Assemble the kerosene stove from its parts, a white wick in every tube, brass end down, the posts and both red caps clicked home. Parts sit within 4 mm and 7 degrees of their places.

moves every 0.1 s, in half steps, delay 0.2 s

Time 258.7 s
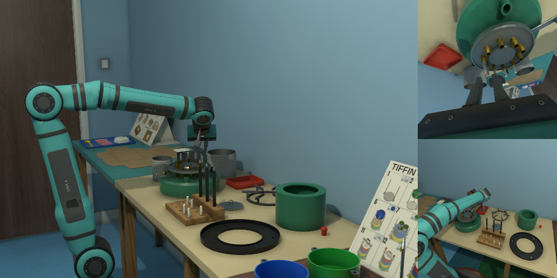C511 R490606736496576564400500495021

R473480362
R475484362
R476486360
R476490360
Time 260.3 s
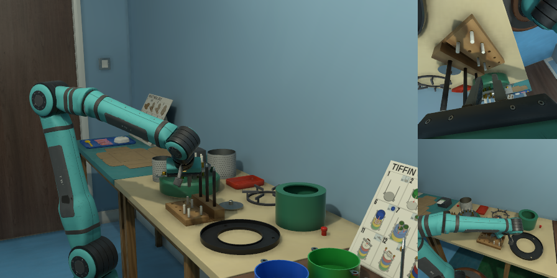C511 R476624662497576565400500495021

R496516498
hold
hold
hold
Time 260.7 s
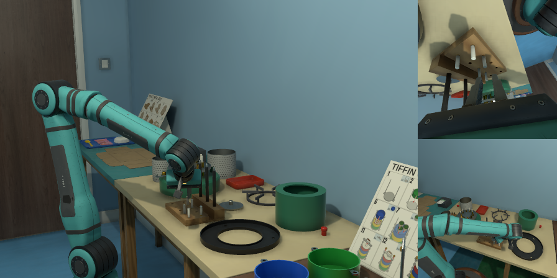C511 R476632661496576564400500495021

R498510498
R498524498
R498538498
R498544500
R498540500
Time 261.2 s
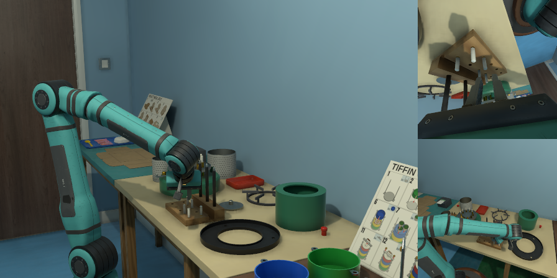C511 R476634661496577564400500495021

R498530500
R498516498
hold
hold
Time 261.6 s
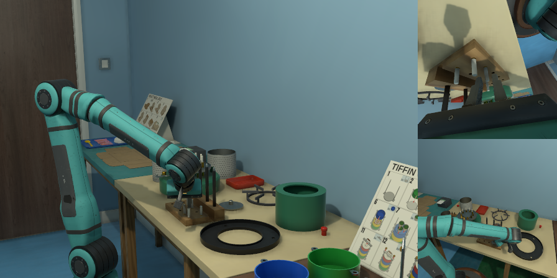C511 R476641661496576564400500494021

R498498500
R498498500500500500478
hold
hold
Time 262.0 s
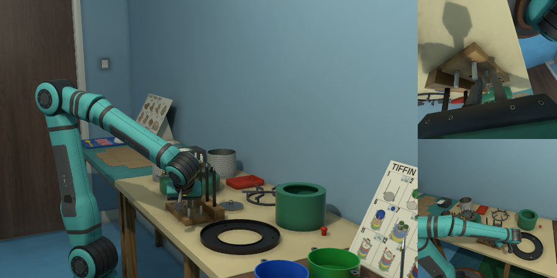C511 R476642661496577564400500495018

hold
R498490500
R498474500
R498448506
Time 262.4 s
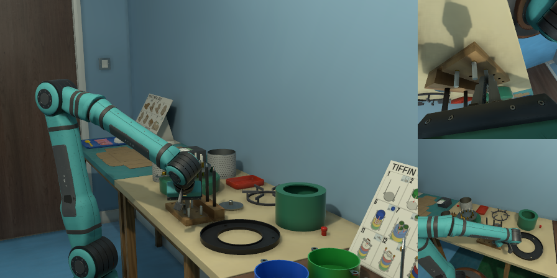C511 R476642661496577564400500495006

R495420518
R492404544
R488406575
R484418603
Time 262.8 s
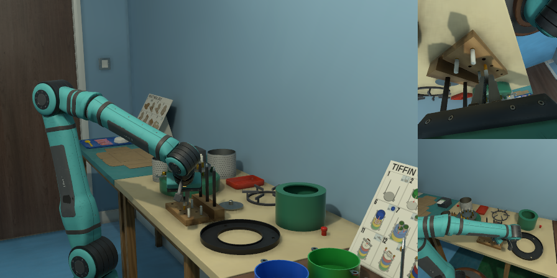C511 R476633663496577564400500495006

R481434621
R481444631
R480452635
R480458637
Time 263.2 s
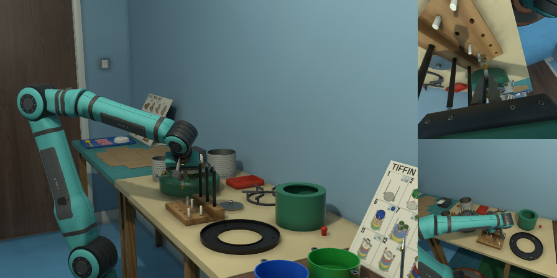C511 R474619680496577563400499494006

R480460637
R480462637
R480462635
R480464633
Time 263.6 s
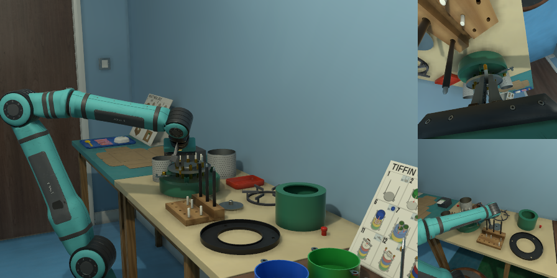C511 R471612703496577563400499494006

R480464633
R480468633
R480478633
R483494623
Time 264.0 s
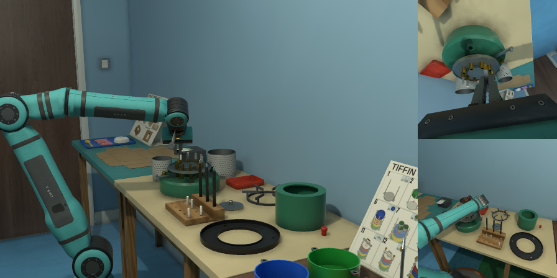C511 R467606728496577563400499494006

R486514603
R490530578
R493536546
R497530522
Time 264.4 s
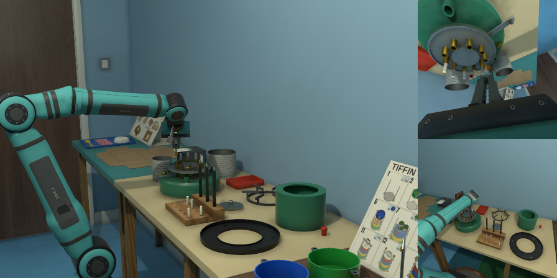C511 R465606745496577564400500495006

R498518506
hold
hold
hold
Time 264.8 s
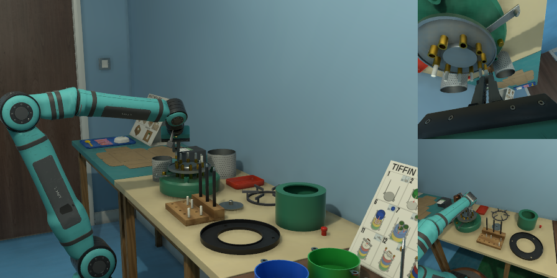C511 R464611750496577564400500495006

hold
R500502500
R500508500500500498500
R500512498
R498512498
R498512498
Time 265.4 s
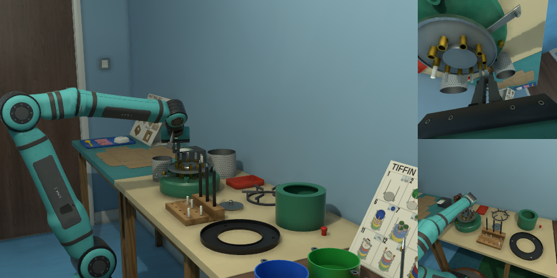C511 R464612750496577564400500494006

R498512498
R498512498
R498512498
R498512500
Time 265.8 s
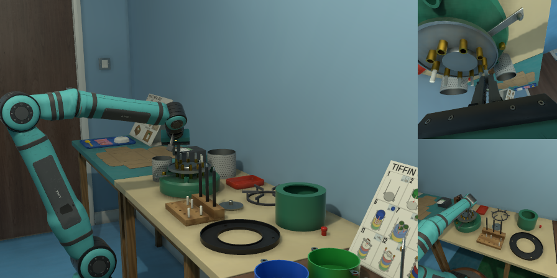C511 R464615750497577564400500495006

R500512500
R500512500
R500512498
R498510498
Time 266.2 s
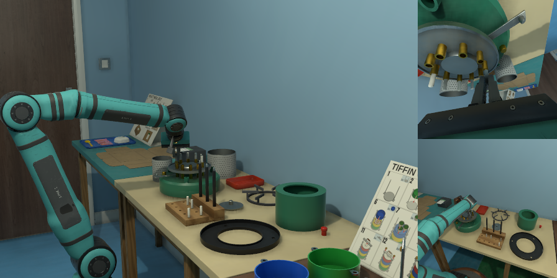C511 R464617750497577564400500495006

hold
hold
hold
hold
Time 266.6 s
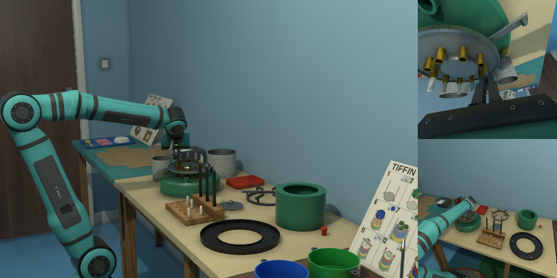C511 R464619750497577564400500495006

hold
hold
R500500498
hold
hold
R498500498500500500515
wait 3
R500492500
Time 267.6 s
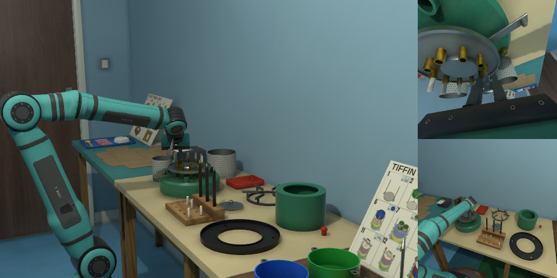C511 R464619750497576564400500494021

R500478500
R500460496
R503436486500502500500
R508424466500506500500
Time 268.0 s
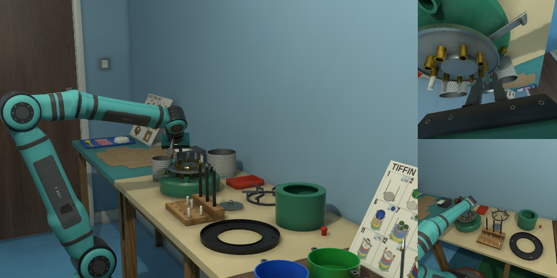C511 R464617750497577564400500494021

R518426435500512500500
R524440405500518500500
R531462383500522500500
R534478374500524500500
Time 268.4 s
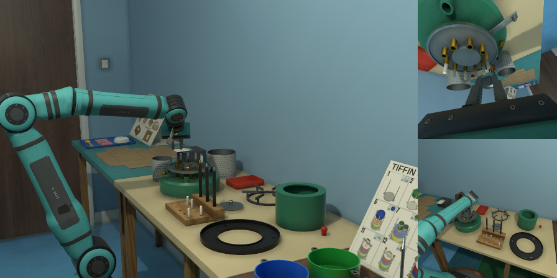C511 R466606743499577564400500499021

R536490369500524500500
R537496367498524500500
R538500365498524500500
R538502366498524500500
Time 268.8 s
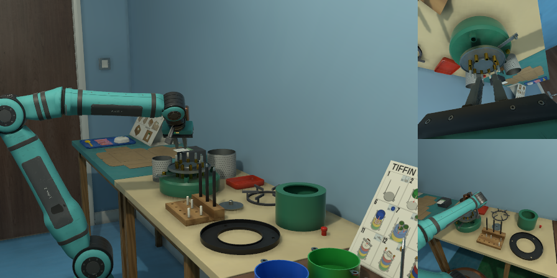C511 R472602722508576565401500512021

R538504366498524500500
R537506366498526500500
R537512367498526500500
R537520367498526501500
